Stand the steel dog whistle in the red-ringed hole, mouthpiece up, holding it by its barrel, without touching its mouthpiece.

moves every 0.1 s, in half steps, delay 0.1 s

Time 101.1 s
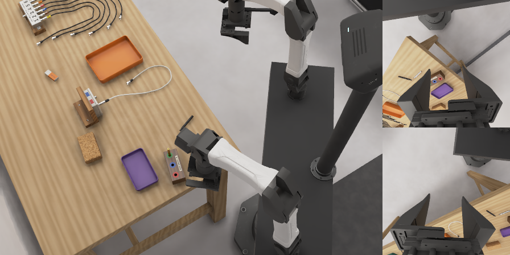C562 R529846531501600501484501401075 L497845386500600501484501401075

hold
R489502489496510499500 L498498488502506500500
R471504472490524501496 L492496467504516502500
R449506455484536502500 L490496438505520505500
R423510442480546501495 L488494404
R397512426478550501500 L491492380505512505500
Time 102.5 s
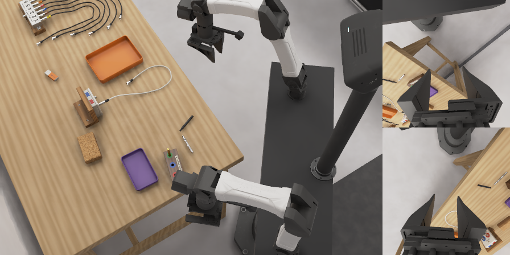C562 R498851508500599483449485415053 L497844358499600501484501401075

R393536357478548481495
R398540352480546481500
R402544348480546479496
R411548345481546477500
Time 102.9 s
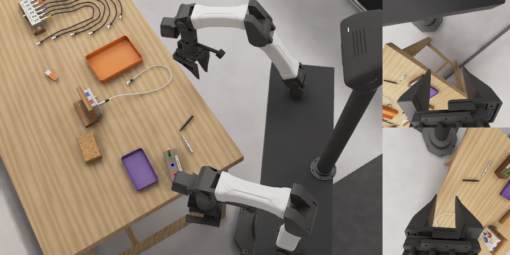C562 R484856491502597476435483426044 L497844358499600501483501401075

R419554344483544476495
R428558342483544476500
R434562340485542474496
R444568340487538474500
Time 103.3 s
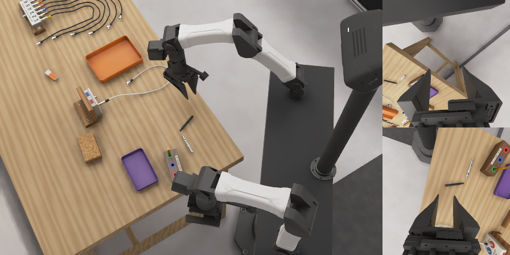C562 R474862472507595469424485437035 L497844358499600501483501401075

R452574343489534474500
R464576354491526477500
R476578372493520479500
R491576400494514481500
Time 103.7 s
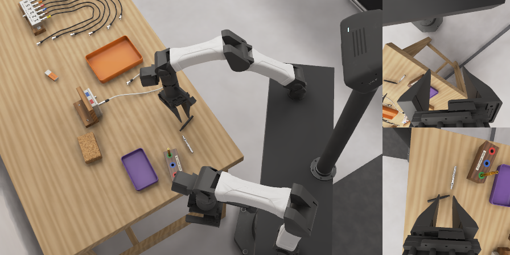C562 R468871452513592464415491447031 L497844358499600501483501401075

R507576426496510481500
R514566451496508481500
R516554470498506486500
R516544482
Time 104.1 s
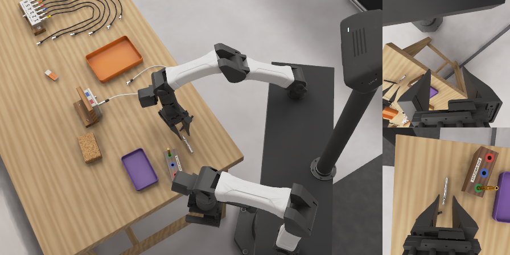C562 R468879440519591463413497450031 L497844358499600501483501401075

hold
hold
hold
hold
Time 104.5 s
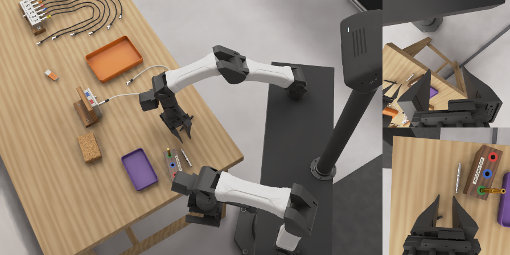C562 R469882439520590463412500452031 L497844358499600501483501401075

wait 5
R495514495510504503500
R478506497520506515497
R469502494529510524500
R464494485538510535497
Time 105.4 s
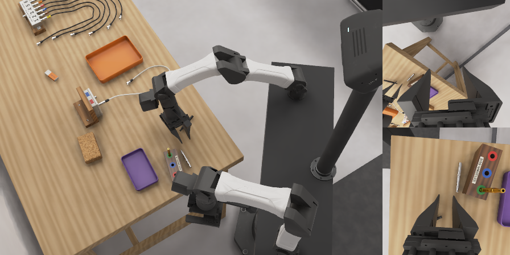C562 R469883439519591463412499453029 L497845358499600501483501401075

R463476473541510544500
R463456459540512551500
R462444447537512557500
R465442441535514559495
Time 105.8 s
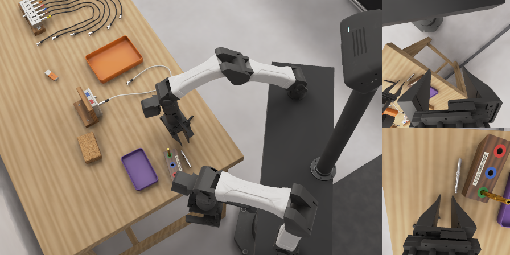C562 R468884437510597477411498454026 L497845358500600501483501401075

R475450440529514558500
R486458440523514555500
R495468445516512548500
R502478450511508542500
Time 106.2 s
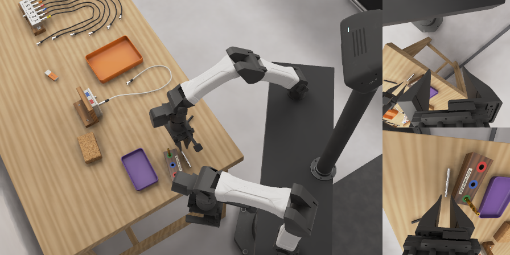C562 R467879428488599490412485455021 L497845358500600501483501401075

R507492463508506533500
R511510475505504521500
R515532492507504511500
R516548502508504501500
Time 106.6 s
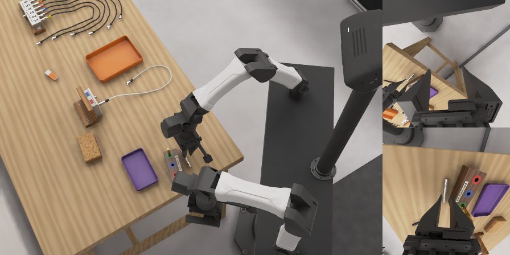C562 R471879422476597495414477454021 L497845358500600501483501401075

R511540505
R506530503
R502522500504502501500
hold
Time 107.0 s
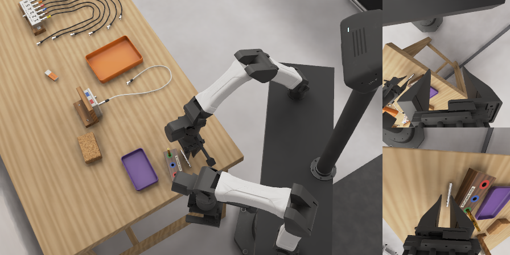C562 R473883422476597498414478455021 L497845358500600501483501401075

R504518499
R502518498
R489516489499500504500
R475516479497502508500
R471524476
R471530474
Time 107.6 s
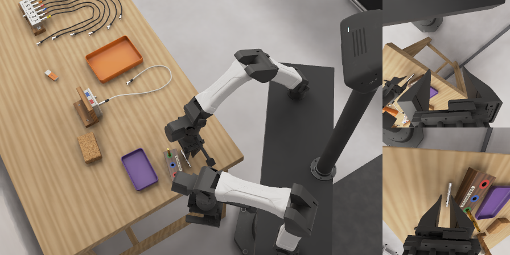C562 R472884422475597498414477455021 L497845358500600501483501401075

R473534476499500506500
R480534481499500504500
R491538489502500500500
R502544496504500499500
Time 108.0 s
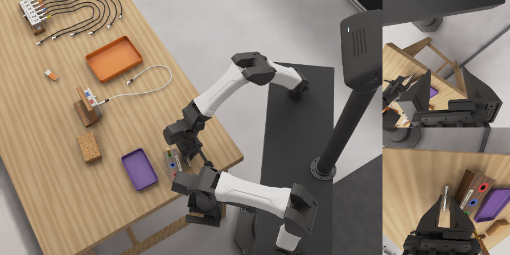C562 R470887421474597497414476455021 L497845358500600501483501401075

R504540499
hold
hold
R504534499504500499479
hold
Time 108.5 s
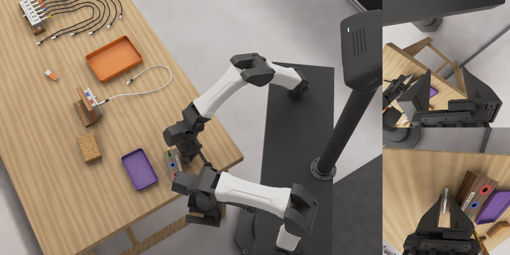C562 R470888420474597497414476455021 L497845358500600501483501401075

hold
hold
R503512494500508502500
R498478486495520509500
R513460477493526511500
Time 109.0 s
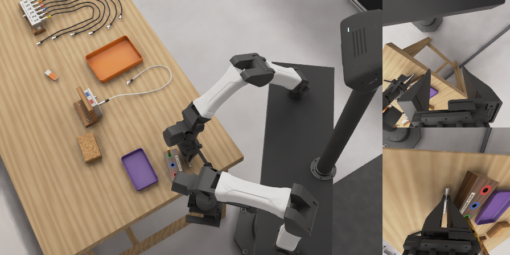C562 R470889420474597497414476455008 L497845358500600501483501401075

R544460471492526513500
R570468471493520509500
R580480474495512505500
R569500485500508502500
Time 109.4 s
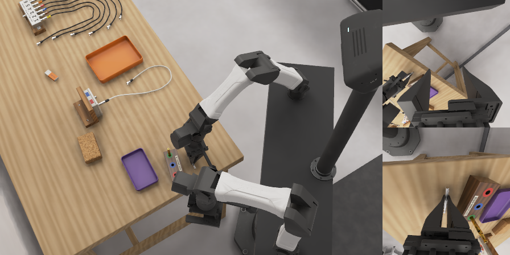C562 R476887418473596498411475463008 L497845358500600501483501401075

R548526500502506498500
R529536508504506497500
R515530510
R515528510504504497522
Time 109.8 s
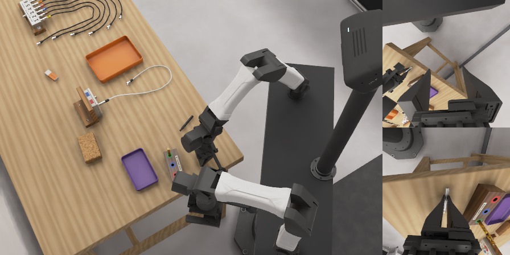C562 R483888417474597499410475464008 L497845358500600501483501401075

hold
hold
hold
R539528513504498482500
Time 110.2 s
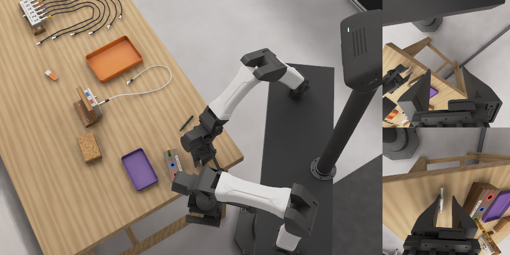C562 R481888416471596497410472466030 L497845358500600501483501401075

R553518509498492469500
R564508504489486456500
R572498501479482445500
R571490495470478436500
R547482492459482438500
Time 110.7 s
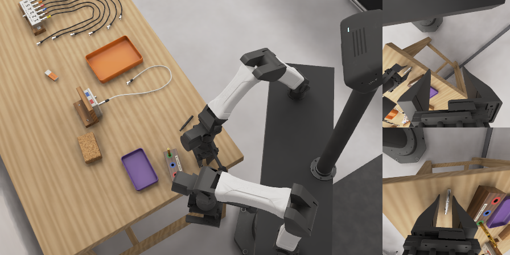C562 R486888417482598493409481464030 L497845358500600501483501401075

R519480496453488444500
R501484504448494447500
R493490511450498451500
R488494515457500460500
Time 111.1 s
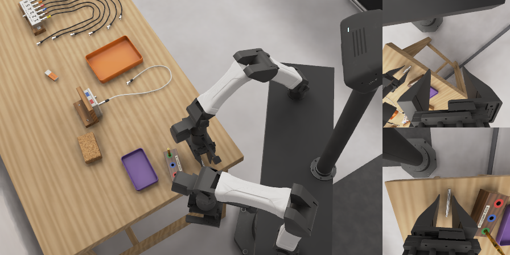C562 R486885417503597476408493463030 L497845358500600501483501401075

R488498513466502469500
R491498509
R496500501482500486500
hold
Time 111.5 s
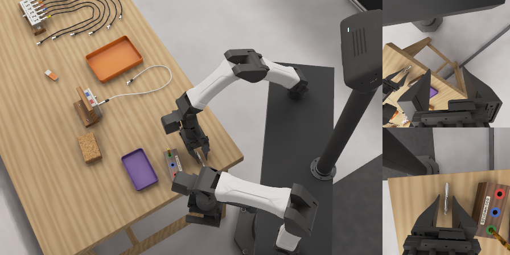C562 R484885420514592463406500465030 L497845358500600501483501401075

R501502496
R500504498
hold
R494510499494498497500
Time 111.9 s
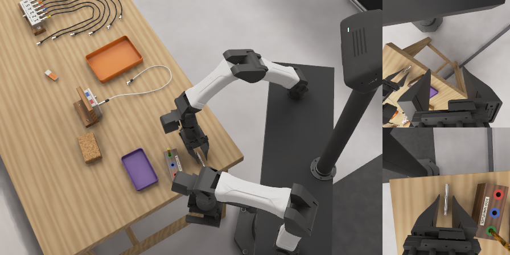C562 R484885419516590460407501465030 L497845358500600501483501401075

R490518499488496498500
R490526499486494498500
R494534499
R500536502490496497496
R502534500493498495500
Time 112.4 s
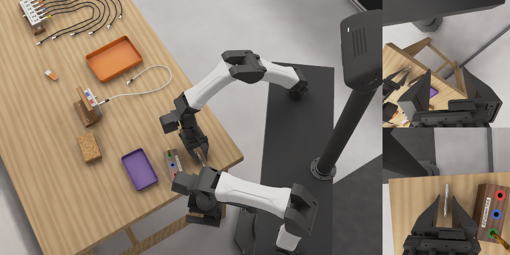C562 R484886420517589458407501463030 L497845358500600501483501401075

R504530501
hold
hold
hold
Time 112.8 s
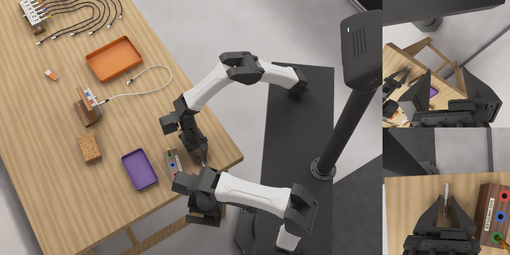C562 R484889419518588456407500462026 L497845358500600501483501401075

hold
hold
R492496501498500504504
R484476502497500510500
R485492504497500506500
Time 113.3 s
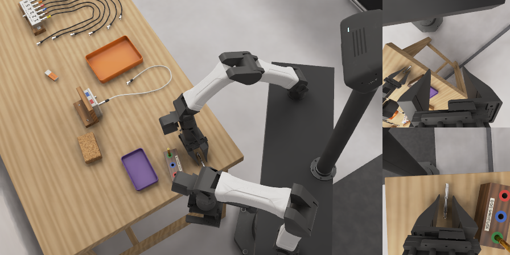C562 R484888419518588456407500462030 L497845358500600501483501401075

R493512507498500502497
R499522510500500500500
R503530510501500496500
hold
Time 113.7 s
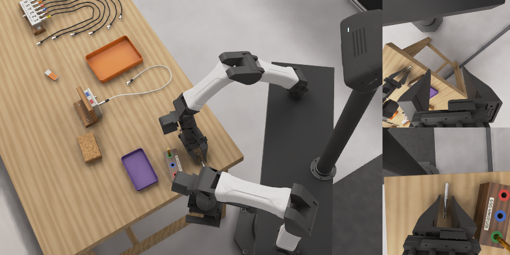C562 R483888420518588456407500463027 L497845358500600501483501401075

R509530509
hold
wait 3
R509528509501500494474
hold
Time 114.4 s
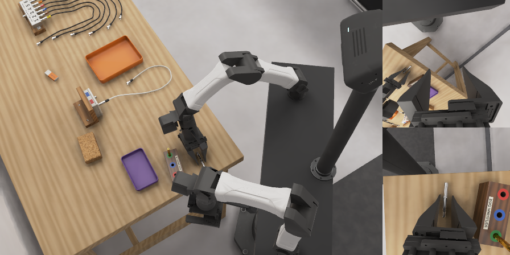C562 R483889420517588455407499463026 L497845358500600501483501401075

hold
hold
R511510509504496497500 L503498490504506502500
R507480509509490505500 L510498471502516498500
R499458508514484514500 L513496445502518496500
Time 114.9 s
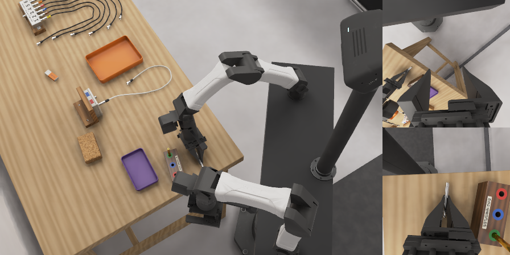C562 R483889420517588455407498463008 L497845358500600501483501401075

R491446509519476525500 L516496421502512496500
R475436507521470537500 L517496411502504496500
R462428499522464549500 L519496418502496496500
R455428490521460557500 L518498438502494496500
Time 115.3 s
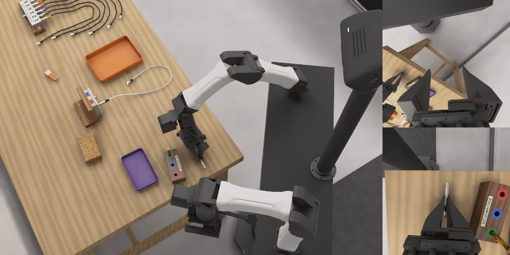C562 R483886421515591462410497456008 L497844349500600501481501402075

R451432486522458561500 L517498462
R453442488525458560500
R453448488525458560500
R447450489525460560500
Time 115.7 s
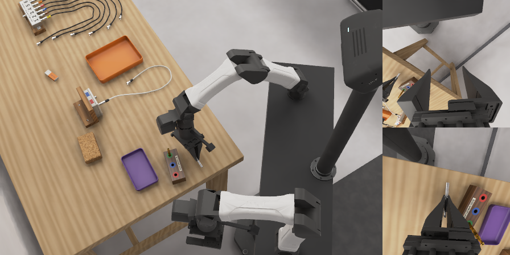C562 R479880419502596471421484441008 L498844343500600501484501401075

R443448489527460560500
R441444486526460562500
R438440484526462562500
R438436482526462562500
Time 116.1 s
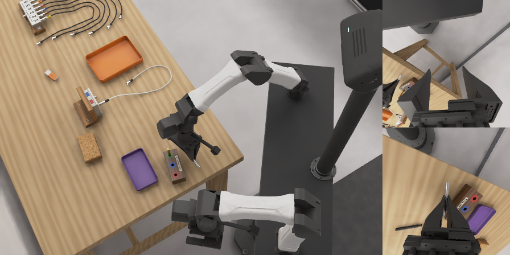C562 R475879418487597481435477427008 L498844343500600501483501401075

R436432482526464562500
R434430479528464562500
R432426479528466562500
R432422477530466562500
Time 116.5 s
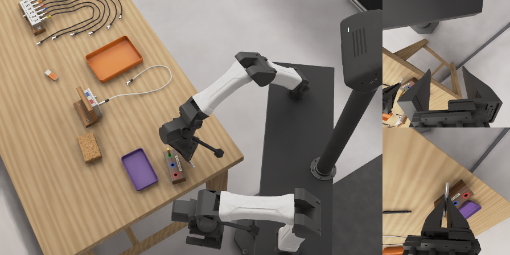C562 R470876416471595489452475416008 L498844343500600501483501401075

R433418475530468562500
R433412473530470564500
R433406473530472564500
R435406474532474565500
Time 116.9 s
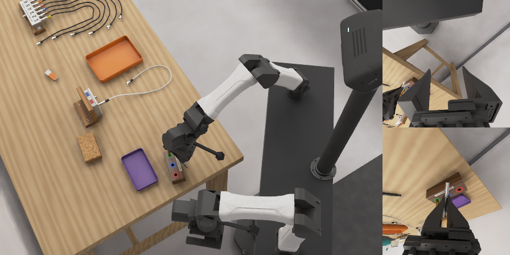C562 R465872414454589496469479407008 L498844343500600501483501401075

R441410476534476563500
R444412477536480563500
R446410477536482563500
R453414474535484561500
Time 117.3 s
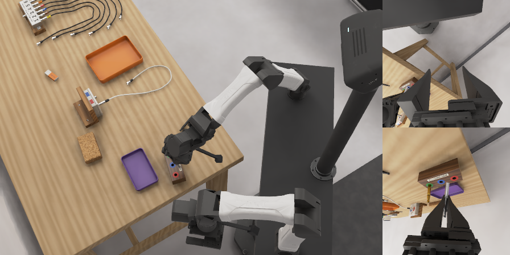C562 R460866410436577501483488402008 L498844343500600501483501401075

R461422471533488559500
R474448470530490550500
R484482470527492542500
R497512475524492531500
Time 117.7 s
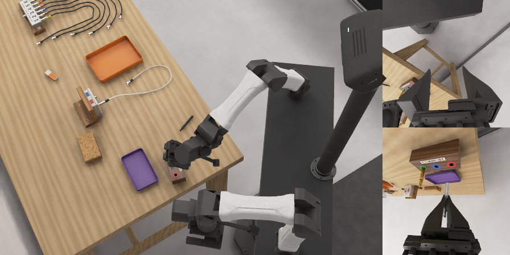C562 R456860406421562506492498400008 L498844343500600501483501401075

R508540487522494519500
R512554498519496510500
R513556506516498504500
R509550509
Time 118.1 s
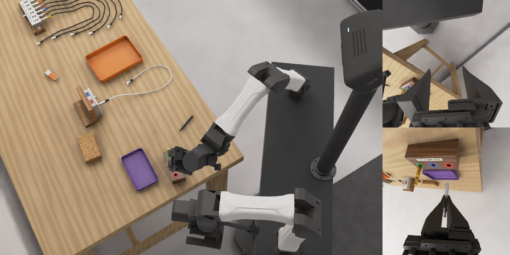C562 R457862403416554507495505400008 L498844343500600501483501401075

R507542507
R505534505
R504528502
hold
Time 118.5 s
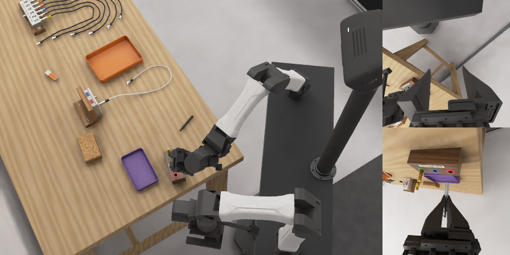C562 R458865404416554508495507400008 L498844343501600501483501401075

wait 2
R508532501502504498500
R510540499498506498500
R514546500497508496500
R516552500
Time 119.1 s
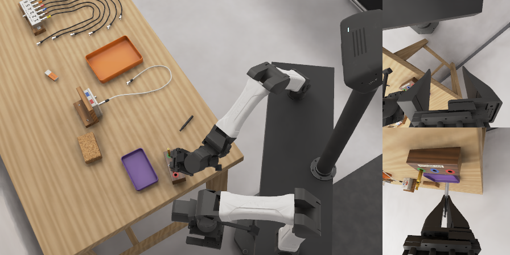C562 R458865404416553508495507400008 L498844343501600501483501401075

R518552502
R518548502501506494500
R514542502
R510536499
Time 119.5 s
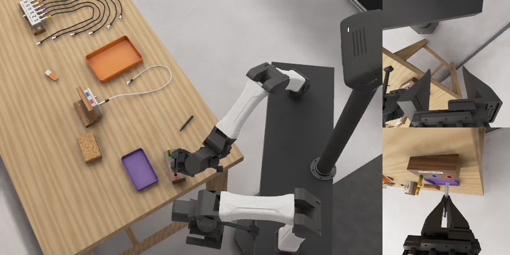C562 R459869405417555509493505400008 L498844343501600501483501401075

hold
hold
hold
hold
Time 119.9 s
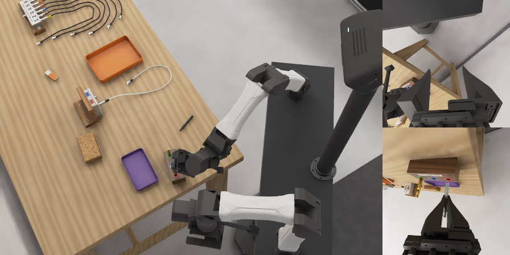C562 R460870404417555509492504400008 L498844343501600501483501401075

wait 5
R510534501
R512540502504502497500
R512544502
R512546502
R510546501
R508544501
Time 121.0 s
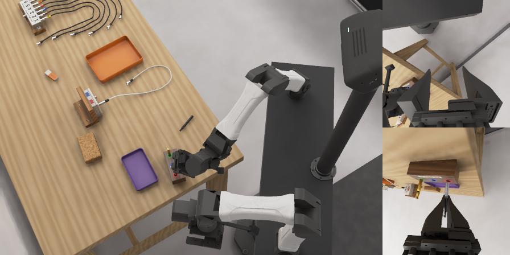C562 R460871404418556509492504400008 L498844343501600501483501401075

R504538499
R504540501
R504542501
R504542501504502499500
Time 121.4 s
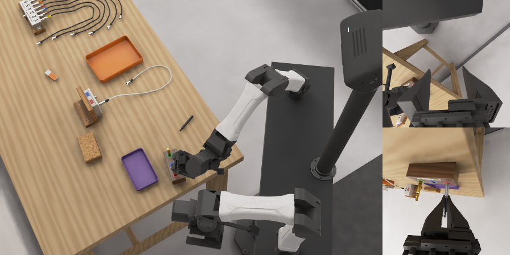C562 R460872404417555510491504400008 L498844343501600501483501401075

hold
R506536501
hold
R506526501502502498500
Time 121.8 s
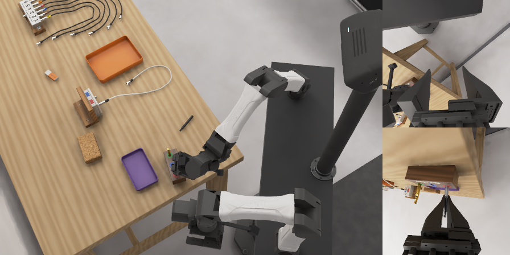C562 R460874404417556510491505401008 L498844343501600501483501401075

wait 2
R502502496493506509500
R499482494486508518500
R499480494483510522500
R503484494483510524500
R503488494483508522500
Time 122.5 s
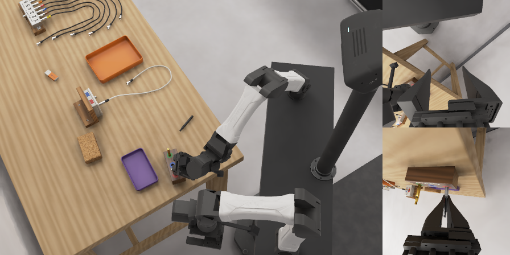C562 R460874404416553511489503401008 L498844343501600501483501401075

R505490495
R504490497488506517500
R506494497
R508510501495504509500
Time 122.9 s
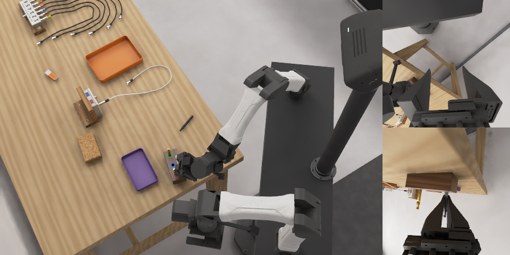C562 R461877405414549511487498401008 L498844343501600501483501401075

R512528504499504506500
R512532504502502502500 L512498500
R512532504
hold
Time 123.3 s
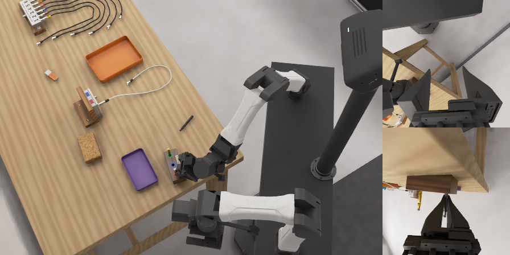C562 R461878405412546511485496401008 L498844343501600501483501401075

hold
R513530506504502497519
R515528508
R517508506502504498500
